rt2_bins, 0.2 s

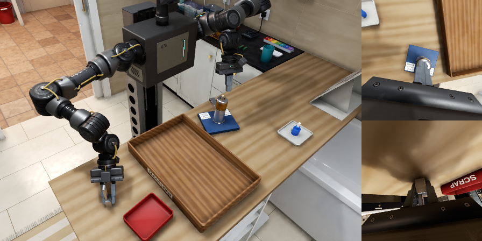R 485 -644 868, 52 -40 -76, 61 79 0, 22. L 489 10 1066, 29 -15 -95, -46 -89 0, 0. Base. Camera 999 -842 1728, -51 54 -67, 70 71 5

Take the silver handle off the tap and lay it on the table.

0 128 128 127 128 128 128 255 128 128 128 128 128 128 255 128 128 128
